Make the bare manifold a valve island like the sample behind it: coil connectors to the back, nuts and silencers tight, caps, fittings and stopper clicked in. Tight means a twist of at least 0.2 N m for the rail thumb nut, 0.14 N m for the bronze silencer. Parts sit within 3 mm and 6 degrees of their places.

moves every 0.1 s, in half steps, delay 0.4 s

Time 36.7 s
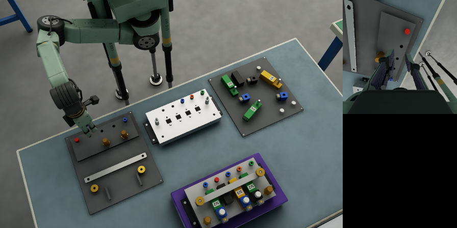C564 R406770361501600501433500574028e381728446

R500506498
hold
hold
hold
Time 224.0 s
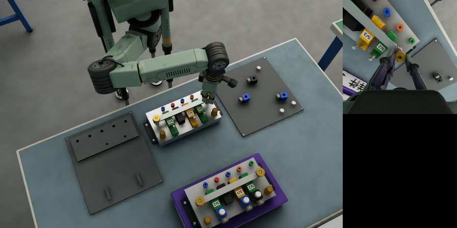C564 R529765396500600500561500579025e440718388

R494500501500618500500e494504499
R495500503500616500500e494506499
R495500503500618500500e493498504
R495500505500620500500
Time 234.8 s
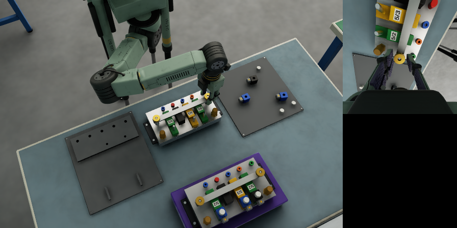C564 R527765397500600500422500562034e441727384

R500500500500382500500e500500500
R500500500500380500500e500500500
R502500500500378500500e504500499
R502500500500380500500e505510495
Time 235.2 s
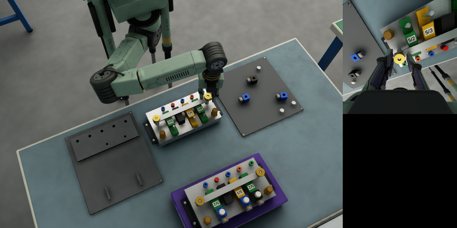C564 R527765397500600500403500477034e440726384

R500500500500388500466
R500500498500428500500
hold
hold
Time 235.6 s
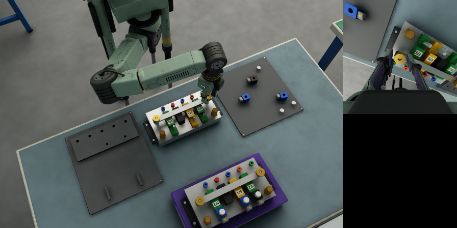C564 R527765397500600500456500410034e441727384

R500500502
hold
hold
hold
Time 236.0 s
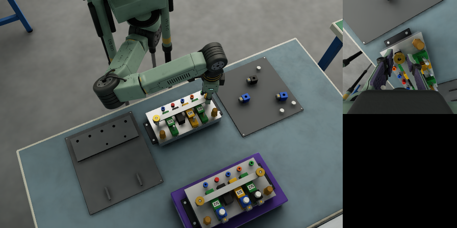C564 R527765397500600500497500400034e442731382

R500500500500498500500
hold
R500500500500500500500
hold
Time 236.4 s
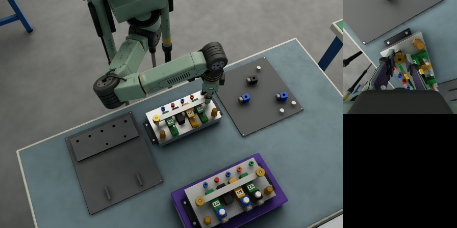C564 R527765397500600500497500400026e442731382

hold
R500500500500550500500e488474511
R500500502500600500500
R499500502500620500500
R498500500500620500500e481438531
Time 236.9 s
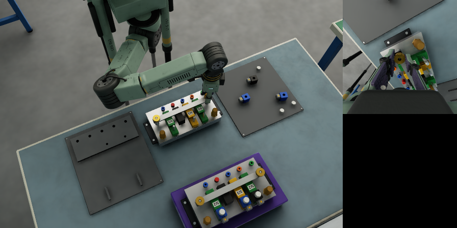C564 R527765397500600500497500400025e442731382

R498500500500620500500e489458521
R500500502500622500500e496482509
R500500502500620500500e499494504
R500500502500620500500e500502500
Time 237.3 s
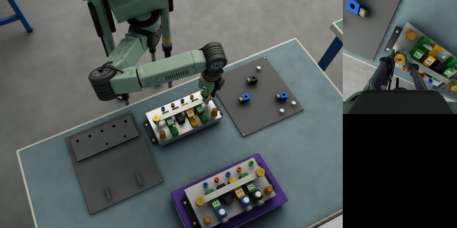C564 R527765397500600500427500432025e439720387

R500500502500620500500e500504498
R500500502500620500500e500498500
R500500502500622500500e500498500
R500500502500620500500e500502498
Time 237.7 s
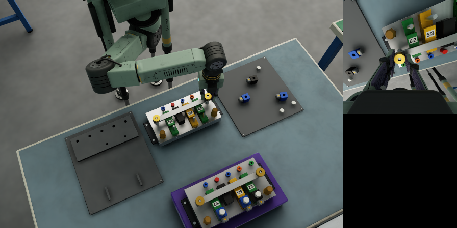C564 R527765397500600500401500514025e438718389

R500500502500620500500e500500500
R500500502500620500500e500502498
R500500502500622500500e501510494
R500500502500620500500e498502499
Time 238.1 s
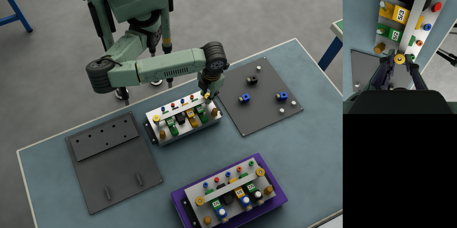C564 R527765397500600500449500586025e438717389

R500500502500622500500e498500500
R500500502500622500500e501504498
R500500500502620500500e501510496
R500500500502620500500e497496503
